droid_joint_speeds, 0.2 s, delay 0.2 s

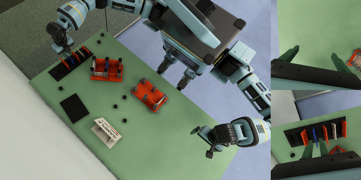R joints 134 58 -115 68 -78 84 -83, 564 -513 97, -1 0 -100, -100 0 1, 22. L joints 128 73 -89 113 97 -98 41, 439 385 152, 0 0 -100, 0 -100 0, 110. Torso joints 396. Base. Camera 799 163 1028, -34 -21 -91, -67 74 8

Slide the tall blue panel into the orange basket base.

[0.00, 0.00, 0.00, 0.01, 0.00, 0.00, 0.00, 0.80, 0.00, 0.00, 0.00, 0.00, 0.00, 0.00, 0.00, 0.00, 0.000, 0.000, 0.000, 0.00]
